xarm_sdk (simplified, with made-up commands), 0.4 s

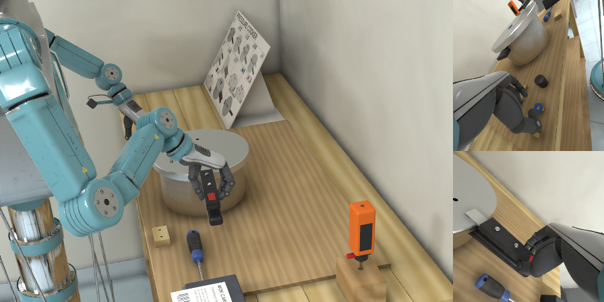R 401 -159 157, 0 0 -100, 98 -18 0, 27, tips 15 24 124, 21 66 126, 4 66 125. L 345 371 50, 0 0 -100, -62 79 0, 20, tips 17 -23 106, 17 -71 108, 6 -43 74. Base. Camera 34 -1503 994, 26 85 -46, 94 -33 -7
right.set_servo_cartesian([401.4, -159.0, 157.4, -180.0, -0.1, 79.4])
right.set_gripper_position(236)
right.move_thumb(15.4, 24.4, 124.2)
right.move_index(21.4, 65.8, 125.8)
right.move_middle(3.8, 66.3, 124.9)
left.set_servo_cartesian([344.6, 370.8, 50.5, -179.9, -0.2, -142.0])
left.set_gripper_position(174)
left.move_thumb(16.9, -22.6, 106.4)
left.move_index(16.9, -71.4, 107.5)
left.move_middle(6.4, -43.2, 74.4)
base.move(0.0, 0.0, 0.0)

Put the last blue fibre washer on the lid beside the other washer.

right.set_servo_cartesian([401.2, -159.0, 157.4, -179.9, -0.1, 79.5])
right.set_gripper_position(105)
right.move_thumb(17.1, 45.3, 118.4)
right.move_index(20.7, 51.7, 121.7)
right.move_middle(3.9, 61.7, 123.2)
left.set_servo_cartesian([345.5, 371.6, 32.4, -179.9, -0.1, -142.0])
left.set_gripper_position(175)
left.move_thumb(16.9, -22.5, 106.4)
left.move_index(16.9, -71.9, 107.5)
left.move_middle(6.4, -43.2, 74.5)
